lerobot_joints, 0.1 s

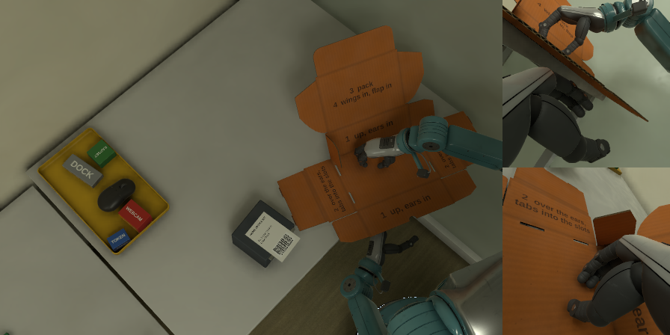R joints 56 11 -56 84 43 -65 -1, 536 32 777, 0 0 -100, 58 82 0, 27, tips 15 27 123, 21 67 124, 5 70 124. L joints -4 3 -12 76 126 -56 -61, 350 4 712, -1 -100 -4, -95 2 -31, 46, tips 16 -16 124, 21 -78 126, 4 -77 125. Torso joints 237. Base. Camera 74 564 2180, 38 -14 -92, -38 -93 -1
{"right_j1.pos": 55.6, "right_j2.pos": 10.8, "right_j3.pos": -56.0, "right_j4.pos": 84.2, "right_j5.pos": 42.7, "right_j6.pos": -65.3, "right_j7.pos": -1.0, "right_grip.pos": 28, "right_thumb_x.pos": 15.3, "right_thumb_y.pos": 26.8, "right_thumb_z.pos": 123.1, "right_index_x.pos": 20.9, "right_index_y.pos": 67.0, "right_index_z.pos": 124.1, "right_middle_x.pos": 4.6, "right_middle_y.pos": 70.3, "right_middle_z.pos": 124.4, "left_j1.pos": -4.4, "left_j2.pos": 2.9, "left_j3.pos": -11.8, "left_j4.pos": 75.6, "left_j5.pos": 126.1, "left_j6.pos": -56.4, "left_j7.pos": -60.9, "left_grip.pos": 48, "left_thumb_x.pos": 15.5, "left_thumb_y.pos": -16.1, "left_thumb_z.pos": 124.3, "left_index_x.pos": 21.1, "left_index_y.pos": -77.6, "left_index_z.pos": 125.7, "left_middle_x.pos": 4.2, "left_middle_y.pos": -77.3, "left_middle_z.pos": 125.2, "t1.pos": 237.4, "forward.pos": 0.0, "left.pos": 0.0, "turn_left.pos": 0.0}

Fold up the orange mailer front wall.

{"right_j1.pos": 54.9, "right_j2.pos": 10.9, "right_j3.pos": -56.2, "right_j4.pos": 83.4, "right_j5.pos": 42.7, "right_j6.pos": -64.0, "right_j7.pos": -1.6, "right_grip.pos": 39, "right_thumb_x.pos": 15.2, "right_thumb_y.pos": 21.0, "right_thumb_z.pos": 124.3, "right_index_x.pos": 20.9, "right_index_y.pos": 73.2, "right_index_z.pos": 125.3, "right_middle_x.pos": 4.6, "right_middle_y.pos": 73.6, "right_middle_z.pos": 125.6, "left_j1.pos": -4.6, "left_j2.pos": 3.1, "left_j3.pos": -11.8, "left_j4.pos": 76.1, "left_j5.pos": 126.1, "left_j6.pos": -56.2, "left_j7.pos": -60.5, "left_grip.pos": 48, "left_thumb_x.pos": 15.6, "left_thumb_y.pos": -15.8, "left_thumb_z.pos": 124.0, "left_index_x.pos": 21.1, "left_index_y.pos": -77.5, "left_index_z.pos": 125.7, "left_middle_x.pos": 4.3, "left_middle_y.pos": -76.9, "left_middle_z.pos": 125.3, "t1.pos": 236.9, "forward.pos": 0.1, "left.pos": 0.0, "turn_left.pos": 0.0}
